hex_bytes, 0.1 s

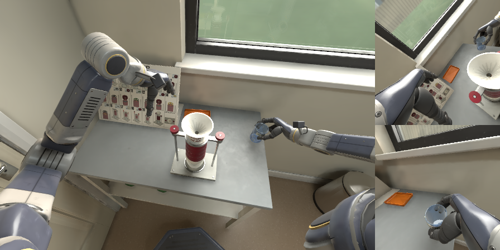R 319 599 435, -68 72 14, 16 -4 99, 47, tips 15 16 124, 23 77 125, 6 79 125, -11 43 56, -22 42 51. L -87 379 396, 0 100 1, -53 0 -85, 96, tips 15 13 123, 21 -106 124, 4 -106 125, -13 -107 121, -28 -101 104. Base. Head -5 52. Camera 681, 0 79 62, 100 0 0

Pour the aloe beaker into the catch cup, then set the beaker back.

7B080384E82582281EAA9800800800800800800800800800800800800800800800800800800800800800000800800800800800800800800800800800800800800800800800800800800
